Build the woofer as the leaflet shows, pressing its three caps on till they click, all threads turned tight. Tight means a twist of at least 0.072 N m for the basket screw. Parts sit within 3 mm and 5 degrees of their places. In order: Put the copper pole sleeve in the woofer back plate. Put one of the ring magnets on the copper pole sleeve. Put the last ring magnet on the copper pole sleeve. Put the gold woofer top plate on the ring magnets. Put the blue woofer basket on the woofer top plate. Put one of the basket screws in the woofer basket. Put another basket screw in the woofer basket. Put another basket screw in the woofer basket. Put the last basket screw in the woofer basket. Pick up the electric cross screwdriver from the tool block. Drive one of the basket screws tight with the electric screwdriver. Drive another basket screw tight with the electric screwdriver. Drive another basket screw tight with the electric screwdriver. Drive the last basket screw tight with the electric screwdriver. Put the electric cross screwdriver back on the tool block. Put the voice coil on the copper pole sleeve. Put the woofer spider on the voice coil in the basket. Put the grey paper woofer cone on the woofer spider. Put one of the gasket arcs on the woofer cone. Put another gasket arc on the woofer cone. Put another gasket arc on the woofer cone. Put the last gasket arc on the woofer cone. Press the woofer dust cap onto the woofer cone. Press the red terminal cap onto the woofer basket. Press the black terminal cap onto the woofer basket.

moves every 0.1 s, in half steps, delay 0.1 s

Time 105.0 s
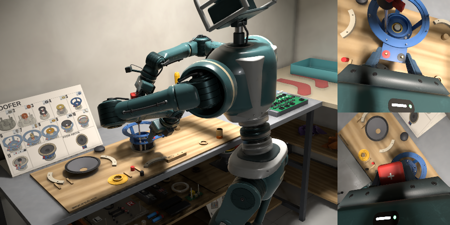C521 R456639635452587487474500596042e532589699 L477671630458577548576501565063e451610550

R502518501
R500520500
R499522502
hold
hold
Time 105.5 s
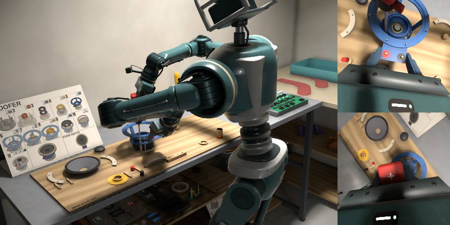C521 R456639635452587487473500596042e532589699 L477671630458577548576501565063e451610550

hold
hold
hold
R499522502
hold
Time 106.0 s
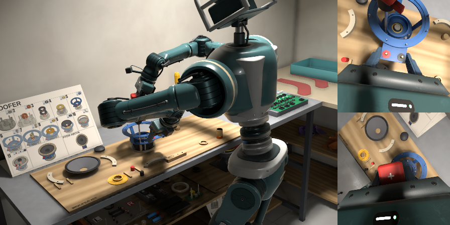C521 R456639635452587487473500596042e532590699 L477671630458577548576501565063e451610550

hold
hold
hold
R500522500
hold
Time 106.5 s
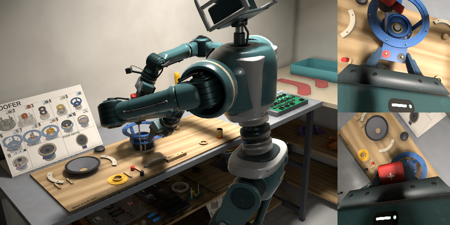C521 R456639635452587487473500596042e532590699 L477671630458577548576501565063e451610550

hold
hold
hold
R499522502
hold
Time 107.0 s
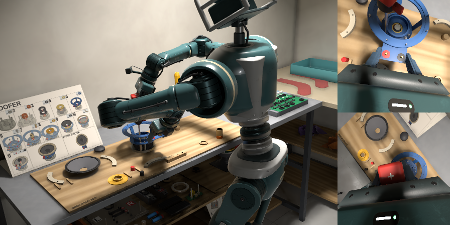C521 R456640635452587487473500596042e532590699 L477671630458577548576501565063e451610550

hold
hold
hold
hold
hold
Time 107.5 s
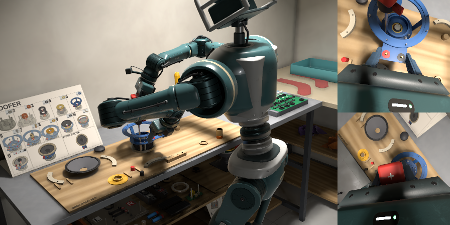C521 R456640635452587487473500596042e532590699 L477671630458577548576501565063e451610550

R501522503
hold
hold
hold
R499522502
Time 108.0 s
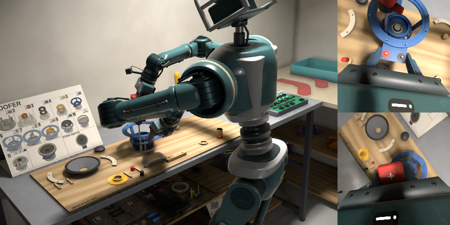C521 R456640635452587486472500596042e532590700 L477671630458577548576501565063e451610550

hold
hold
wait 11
R500512500
R500502500500500500500
R500492500
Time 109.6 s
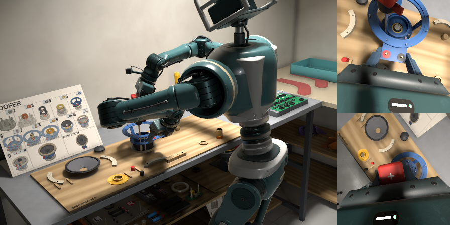C521 R456640635452587487473500596042e532590699 L477671630458577548576501565063e451610550

R500484500
R502476501
R506466502
R524476516
R537486532
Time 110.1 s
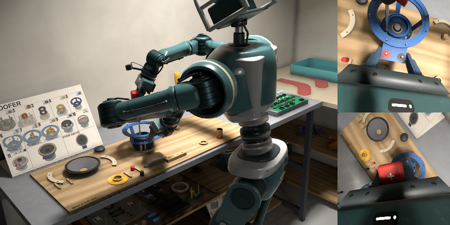C521 R457635635452587486473500596042e532588700 L477671630458577548576501565063e451610550

R548494541498502499500
R552500542
R539506533
R522508520
R510506508
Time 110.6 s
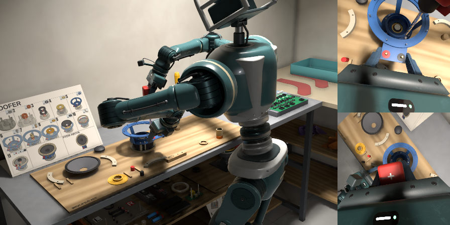C521 R468635645452587486474501596042e545588708 L477671630458577548576501565063e451610550

R504502501
hold
hold
R500506500
R499514502
R499518502
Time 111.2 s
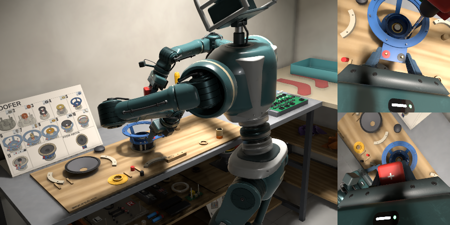C521 R468637646452587486474501596042e546589709 L477671630458577548576501565063e451610550

R499518502
R500516500
R500520500
R500522500
hold
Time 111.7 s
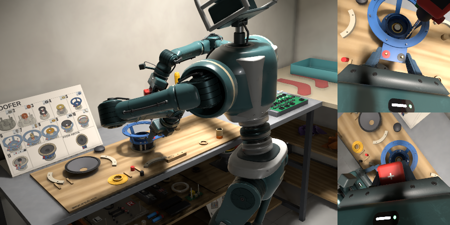C521 R468639646452587487474500596042e546590709 L477671630458577548576501565063e451610550

hold
hold
R499522502
hold
R500522500
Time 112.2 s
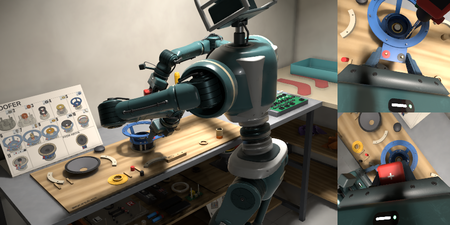C521 R468639646452587487473500596042e546590709 L477671630458577548576501565063e451610550

R500522500
hold
hold
R500522500
hold
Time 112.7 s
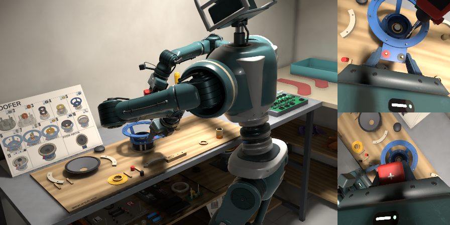C521 R468639646452587487474500596042e546590709 L477671630458577548576501565063e451610550

R500522500
hold
R499522502
hold
R500522500
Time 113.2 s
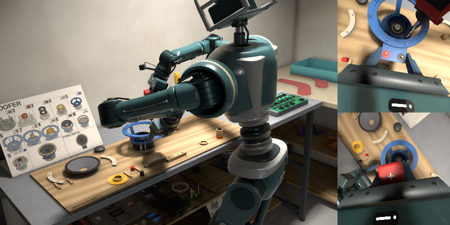C521 R468639646452587487473500596042e546590709 L477671630458577548576501565063e451610550

R500522500
hold
hold
hold
R500522500
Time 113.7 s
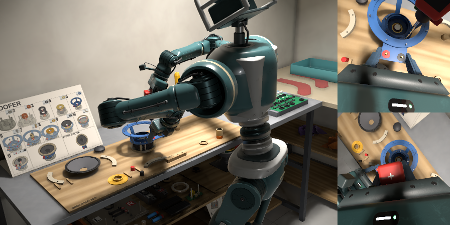C521 R468640646452587487474500596042e546591709 L477671630458577548576501565063e451610550

hold
hold
hold
hold
R499520502
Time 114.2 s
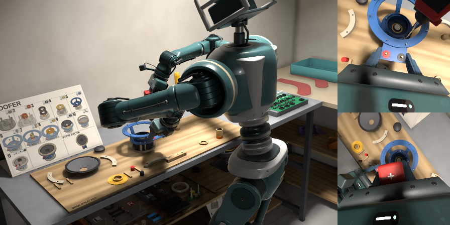C521 R468640646452587487473500596042e546591709 L477671630458577548576501565063e451610550

hold
hold
R500522500
hold
hold
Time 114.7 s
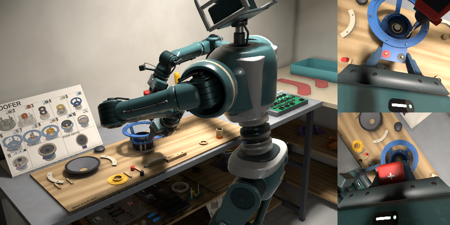C521 R468640646452587486472500596042e546591709 L477671630458577548576501565063e451610550

hold
hold
hold
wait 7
R500512500
R500502500500500500500
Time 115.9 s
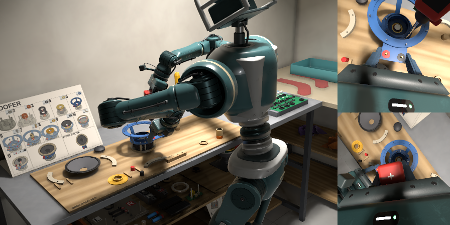C521 R468640646452587486473500596042e546591709 L477671630458577548576501565063e451610550

R500494500 L500500500
R500486500 L500500500500500500517
R500474500
R500458500
R503444499
